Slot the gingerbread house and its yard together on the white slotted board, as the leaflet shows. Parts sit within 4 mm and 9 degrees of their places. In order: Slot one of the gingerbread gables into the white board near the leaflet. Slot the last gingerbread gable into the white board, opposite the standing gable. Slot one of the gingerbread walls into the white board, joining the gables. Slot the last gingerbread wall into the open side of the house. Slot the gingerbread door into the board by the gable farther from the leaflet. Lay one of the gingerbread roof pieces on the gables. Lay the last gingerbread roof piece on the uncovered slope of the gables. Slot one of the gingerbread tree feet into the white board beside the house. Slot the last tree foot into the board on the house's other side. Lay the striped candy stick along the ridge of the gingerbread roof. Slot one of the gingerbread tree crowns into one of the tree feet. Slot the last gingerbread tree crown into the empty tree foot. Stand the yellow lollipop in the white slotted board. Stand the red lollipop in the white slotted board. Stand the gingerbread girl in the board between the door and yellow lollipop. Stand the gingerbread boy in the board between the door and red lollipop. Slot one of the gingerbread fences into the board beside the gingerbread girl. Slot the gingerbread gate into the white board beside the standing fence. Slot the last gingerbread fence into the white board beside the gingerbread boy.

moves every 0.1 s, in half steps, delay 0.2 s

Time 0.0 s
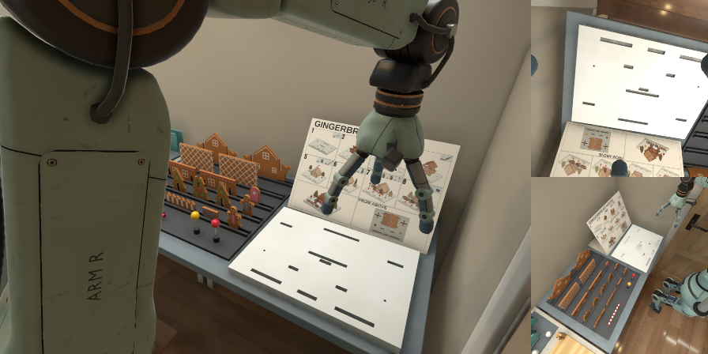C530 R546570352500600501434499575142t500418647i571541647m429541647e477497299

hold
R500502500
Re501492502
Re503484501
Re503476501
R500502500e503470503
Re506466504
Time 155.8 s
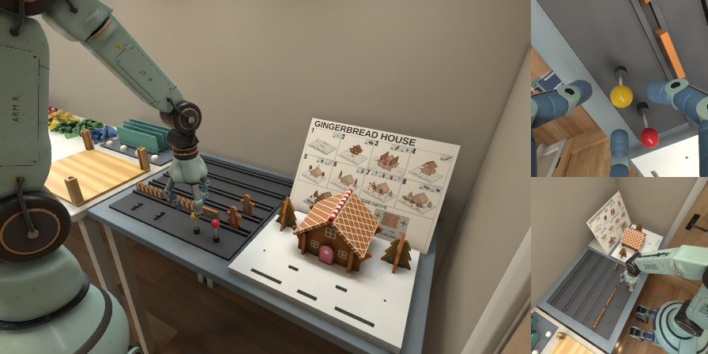C530 R453620419500600500600500500053t500465646i530517646m470517647e410493379

R508532497t500512500i490494500m510494500
R504530499500498500500t500501499i498499499m502499499
R499518498t500505499i494496498m506497498
R500506500t500504500i496497500m504498500
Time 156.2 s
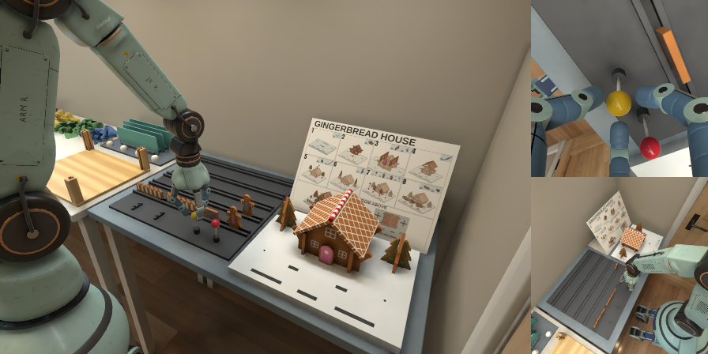C530 R454626419500600500600500500030t500477646i520512647m480512647e414495383

Rt500503501i497498501m503498501
Rt500503501i498499501m502499501
Rt500503499i496498499m503498499
Rt500501500i499500500m501500500
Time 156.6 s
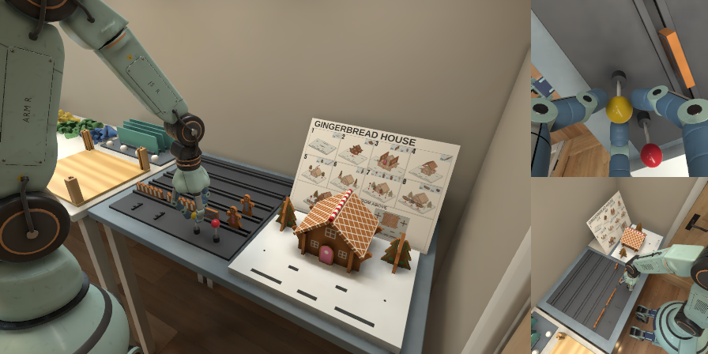C530 R454627419500600500600500500023t500480647i517510647m483510647e414496383

Rt500503499i496497498m505497498
Rt500506497i492495496m508495496
hold
hold
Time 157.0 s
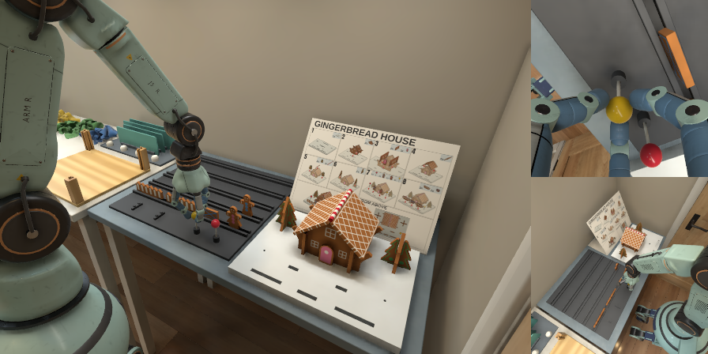C530 R454627419500600500600500500020t500482646i516509646m484509646e414496383

Rt500506498
R500496500m508496497
R500482500
R499468498
R502462493500498500500
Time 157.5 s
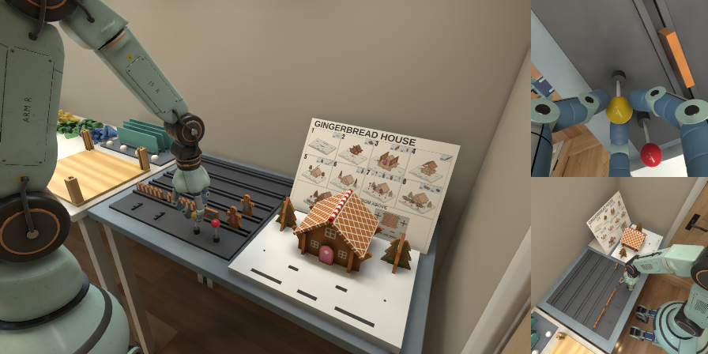C530 R454626419500600500600500500019t500482646i515509646m485509646e413495382

R506460483499492498500t500505498m506496497
R518454462499484496500t500504498i494497497
R532452437498476494500i495497498m505496498
R546458423497470492500t500503499
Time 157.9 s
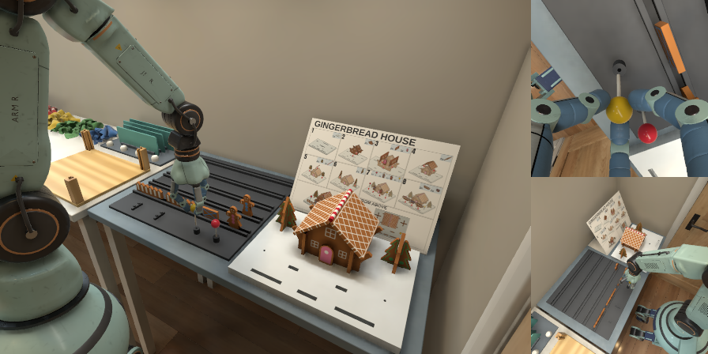C530 R455617416501600500600499505019t500482646i515509646m485509646e407492375

R558466421497466491500t500504499
R567478428497464491500i494497498m506496497
R573488437497464491500i495498498m505497497
R578496446496464489500t500503499i496498499m504498498
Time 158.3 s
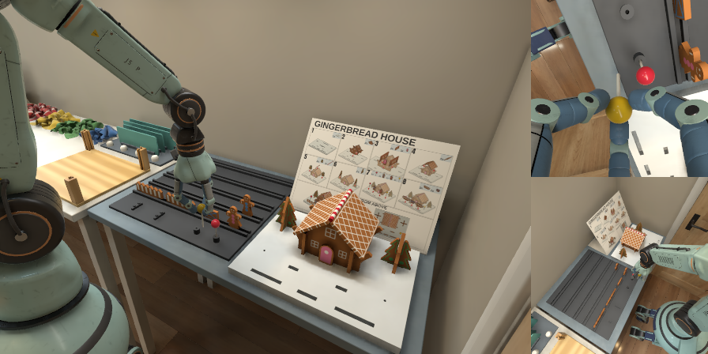C530 R466609400507600500596493527020t500482647i515508646m484509647e402491371

R578502452496464489500t500502499i497499499m503498499
R580506456496462489500i498499499m503499499
R578508458498462488500t500501499i498499499m502499499
R578510463498464490500i499499499
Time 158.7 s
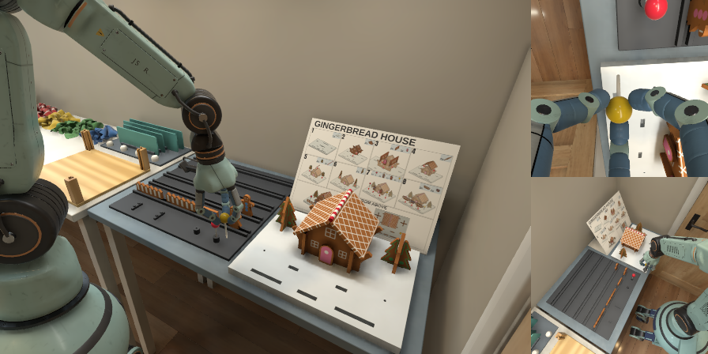C530 R483608389514599502584487552020t500482647i515509647m484509647e409492373

R579512465498464488500
R577514467498462488500t500503499i497498498m504497498
R578512469496462489500t500505498i493496497m506496497
R580512469496464489500t500506498i492496497m508495496
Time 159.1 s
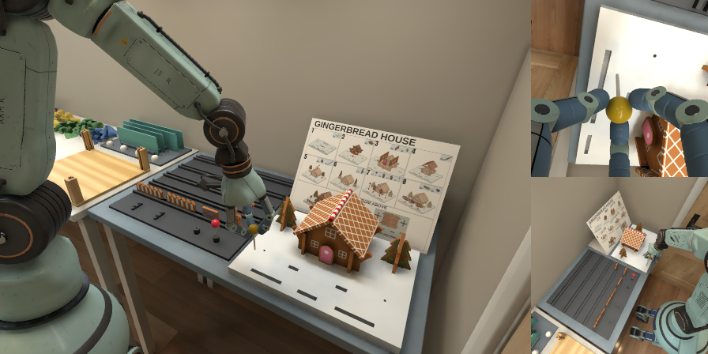C530 R500610381520598505566482573021t500481646i516509646m484509647e421495373

R578514469498464490500t500506498
R580516469498464490500i493496497
R581514470498464488500i494496497
R584512469498464488500t500504498i495497497m506497497
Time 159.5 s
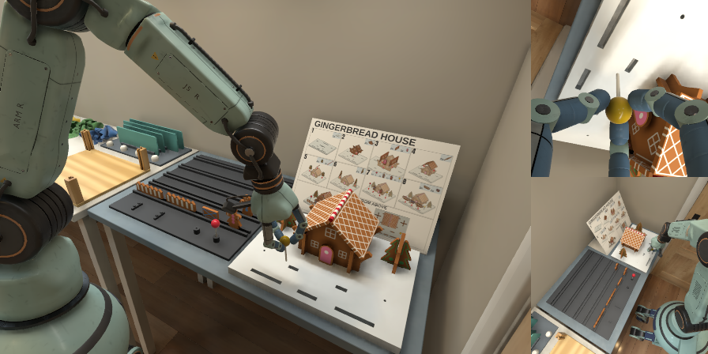C530 R517613374525596510542480589019t500482646i515509646m484509646e435499371

R584512469498464490500t500503499i496497498m505497498
R589514465498462490500i497498499
R595512463500464487500
R598512460500466489500
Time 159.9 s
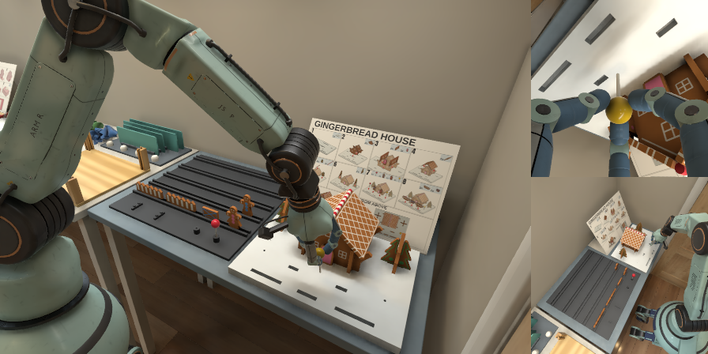C530 R535615368528595516515479597020t500482646i515508646m484509646e449507366

R598512460498468490500m504498498
R585516465499474492500t500502499m503498498
R565518474499480492500i497498499m503498499
R539522484500488494500i498499499m502498499
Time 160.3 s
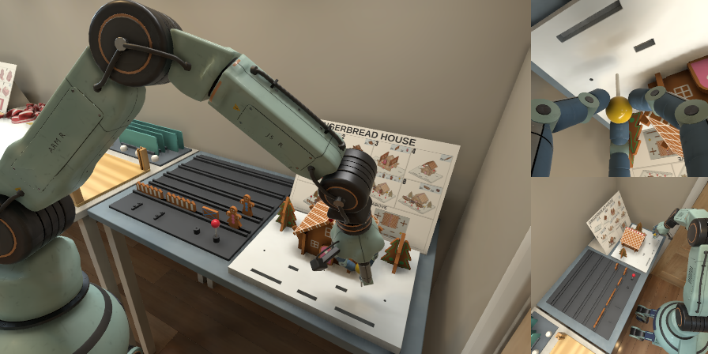C530 R556618359529593523489480597020t500482647i516509647m485509646e464519359

R517524494i497499499m503498499
R504516499499500498500
Ri497498498m504498498
hold
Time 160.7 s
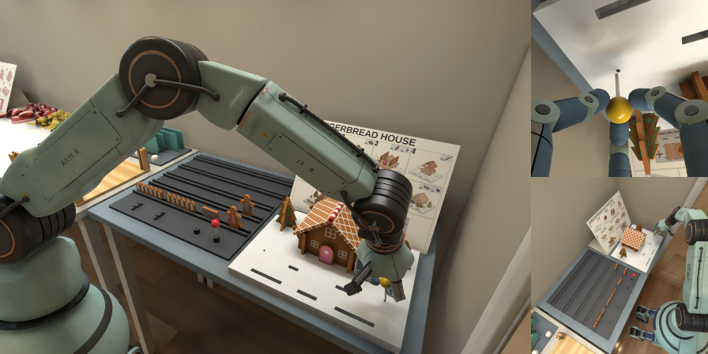C530 R563623356530592525481480596021t500482646i516509647m484509647e469525357

hold
R500492500t500504499i496497498m505497498
R500484500t500505498i494497498m506496497
R500488500i493496497m507496497
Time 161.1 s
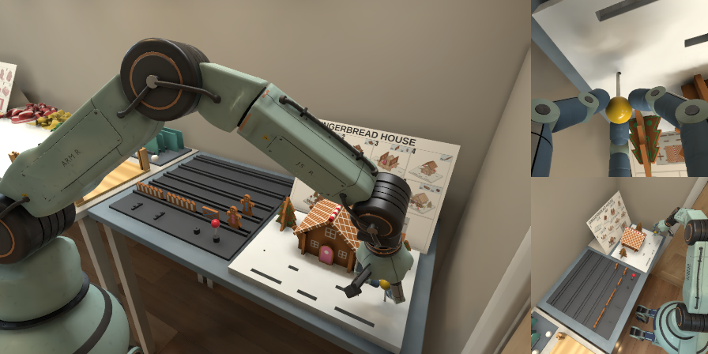C530 R563623356530592525481481596020t500481647i516509646m484509646e469524357

Ri494497498m506496497
Ri495497498
Rt500503499m505497498
Ri496498498
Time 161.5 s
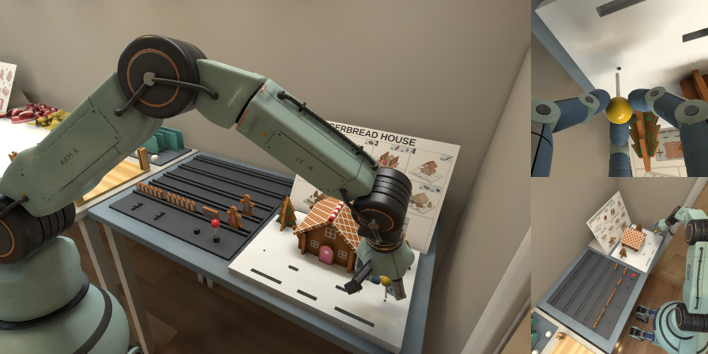C530 R563621356531592525481481596019t500482646i515508646m485509646e468524357

R500502500505498496500m504497498
R500506500511498494500t500503499i497498499m504498498
R499508498512500491500t500502499
R499508498514498491500m503498498
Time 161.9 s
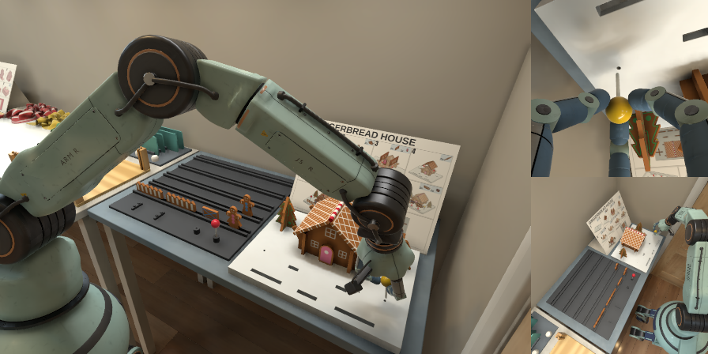C530 R563621357532591527480479596020t500482647i515509646m484509646e468524356

R500506500514498491500m503498499
R500506500512500491500
R499504498t500503499i496498498m504497498
hold
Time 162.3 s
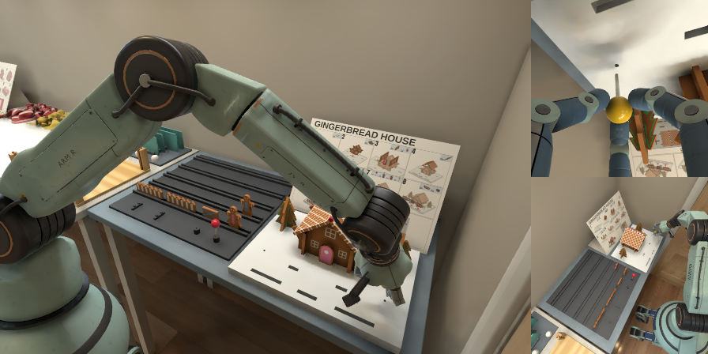C530 R563623357537586536477471593020t500481647i516508647m484509646e468524354

R500500500
hold
hold
R497504499
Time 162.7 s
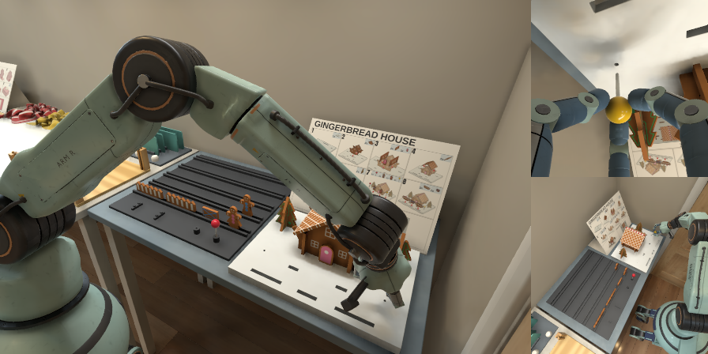C530 R563623356539585537477470593020t500481647i515508646m484508646e468524353

R494508496
R494510496
R497508497
R497504499
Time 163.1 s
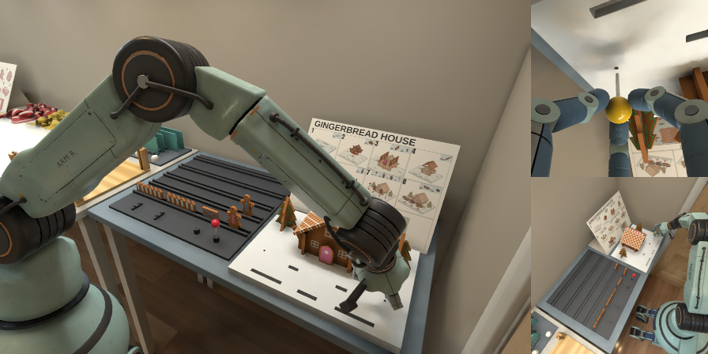C530 R562624356539585537477470593020t500481647i515508646m484508646e468524353

R497502499
R497502499
R499504498
R499504498
